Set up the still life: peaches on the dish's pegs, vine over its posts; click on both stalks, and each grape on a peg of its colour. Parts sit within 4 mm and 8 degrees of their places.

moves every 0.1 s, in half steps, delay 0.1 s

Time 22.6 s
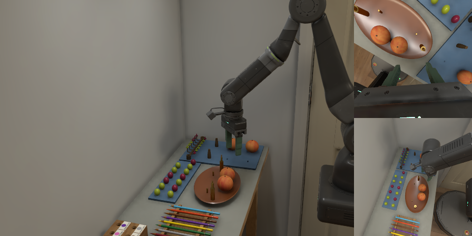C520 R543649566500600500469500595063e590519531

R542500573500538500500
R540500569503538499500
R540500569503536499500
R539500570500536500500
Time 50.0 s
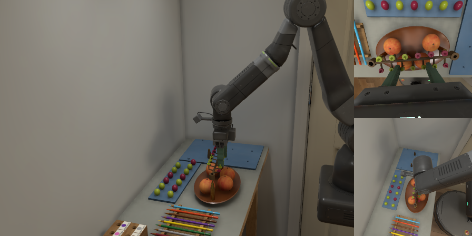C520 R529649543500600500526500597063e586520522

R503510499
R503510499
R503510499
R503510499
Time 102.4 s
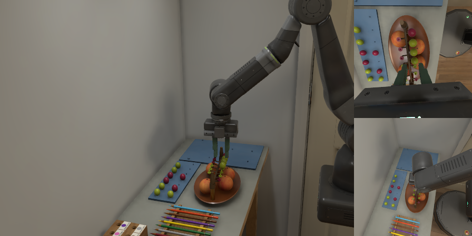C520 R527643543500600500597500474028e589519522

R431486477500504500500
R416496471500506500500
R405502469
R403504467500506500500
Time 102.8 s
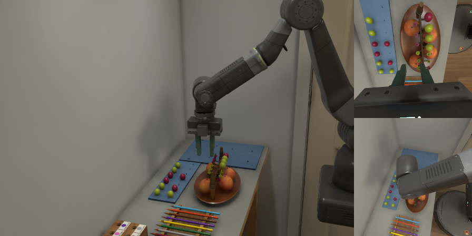C520 R511640537500600500596500471034e583522520

R405512469500506500500
R411524470499506502500
R423546474499504502500
R437564479499504502500
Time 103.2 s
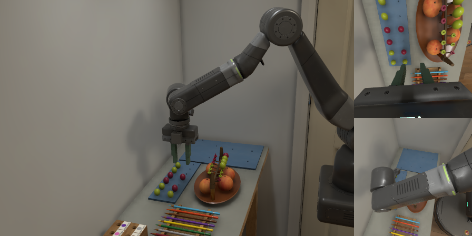C520 R491644531500600500595500467035e568532517

R456578487
R474578492499502502500
R489564495
R497544498502502501500
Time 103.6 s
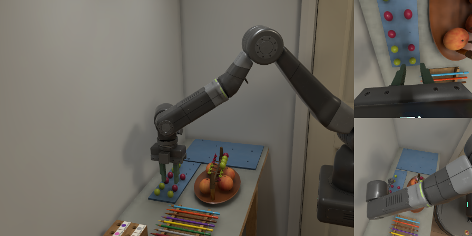C520 R483660528500600499594499466035e555544515

R502522501
hold
hold
hold
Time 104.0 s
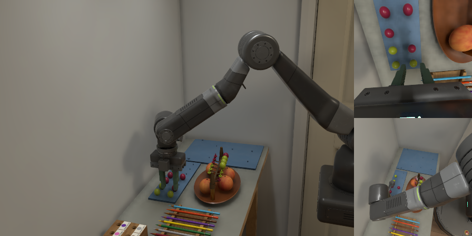C520 R482665528500600500594500465035e552547514

R503514499
R504528501
R504534501
R502528501
R503516499
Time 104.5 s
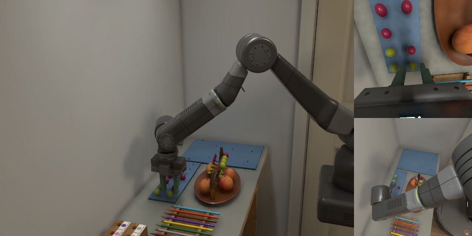C520 R482670528500600500594500465035e551549514

hold
R502498501
R502498501499500502466
hold
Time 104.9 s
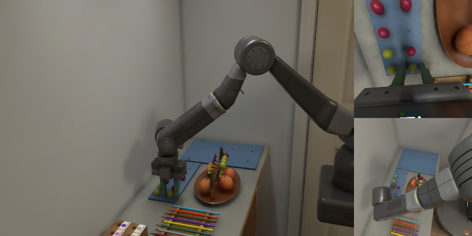C520 R483672528500600500594500465035e550551514

hold
hold
hold
hold
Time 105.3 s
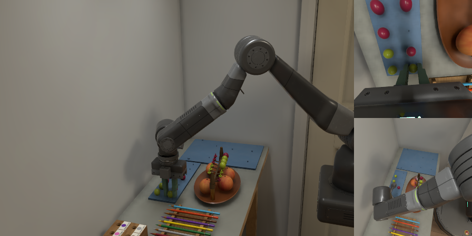C520 R483672528500600500594500465020e550550514

R502496501
R502478501
R504456501
R509430501500498500500
R519412504500496500500
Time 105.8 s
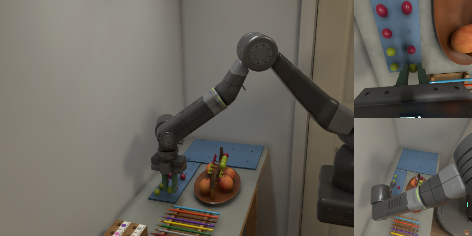C520 R483666528500600500594500465020e552548514

R536408508500496500500
R553414512500494500500
R574432517499494497500
R590454518499494497500
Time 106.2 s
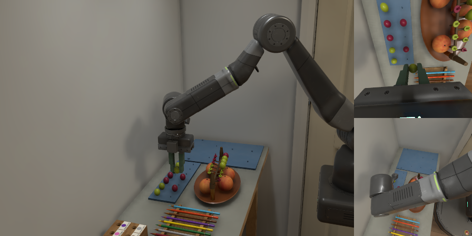C520 R491648529499600500595501469020e563536515

R600476520500494500500
R605490521500494500500
R603496523500496500500
R596500520500496500500
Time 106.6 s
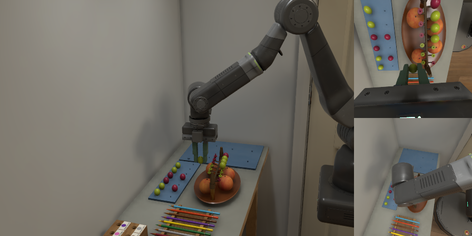C520 R512643534499600500596500473020e579524517

R577512514
R555526511501498498500
R532534507
R515536503
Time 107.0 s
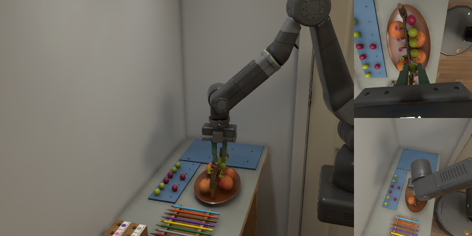C520 R527647537500600500597500475020e587520519

R506522499
hold
hold
hold
R502504501
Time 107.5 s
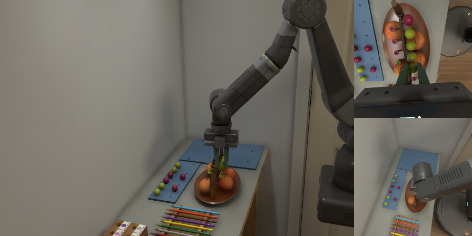C520 R528651537500600500597500475020e584521519

R502510501
R502514501
R501512498
R501512498
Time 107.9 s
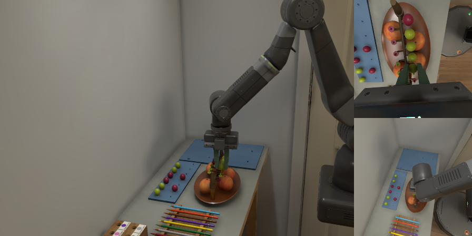C520 R528653537500600500597500475020e583522519

R503514499
R502518501
R502522501
hold
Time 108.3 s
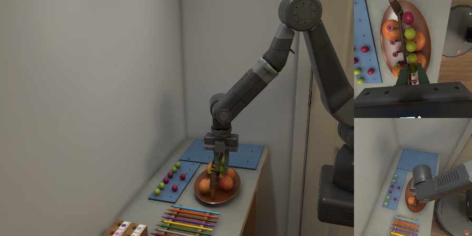C520 R528655537500600500597500475020e581523519

hold
R499510502
R499500502500500500510
R500498500500500500507
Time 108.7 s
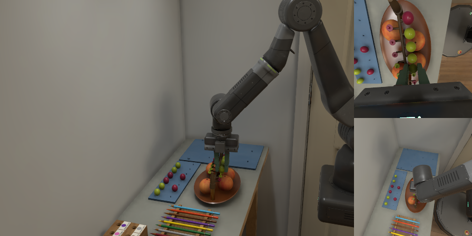C520 R528655537500600500597500475020e581523519

R502500501
hold
R502496501
R503478499
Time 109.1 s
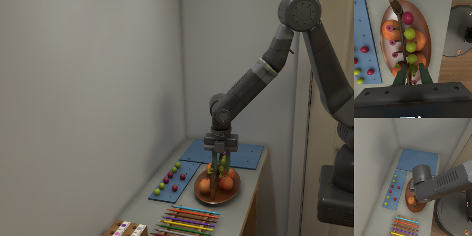C520 R527655537500600500597500475028e581523519

R500460500
R497448501
R487446501
R466458503500502500500
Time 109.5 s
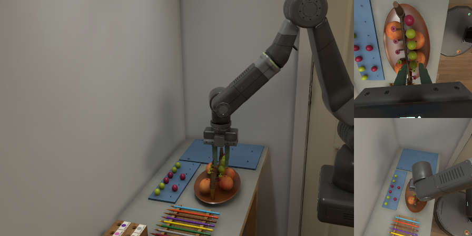C520 R527648537500600500597500475027e586520519

R442474506500502500507
R418490509500504500500
R404496509500506500500
R398500510500506500500
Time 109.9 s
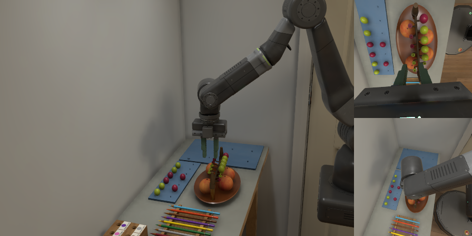C520 R515642538500600500596500473029e583522520

R398502510500506500500
R400510511
R404522509499504502500
R412540508499506502500
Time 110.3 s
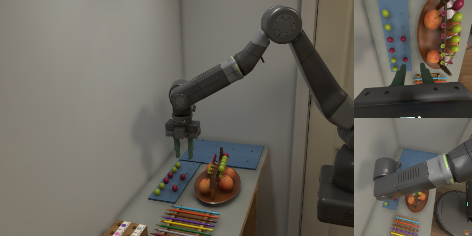C520 R493643540501600500595499469034e567532521

R425556507
R445572506502504501500
R468578505
R484564501
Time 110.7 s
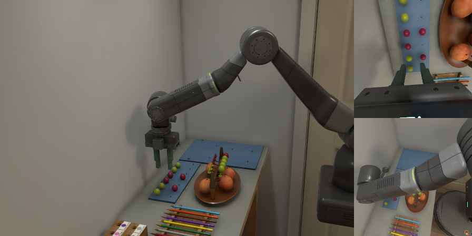C520 R477654542501600500594499466034e553547522

R494544501
R500522500
hold
hold
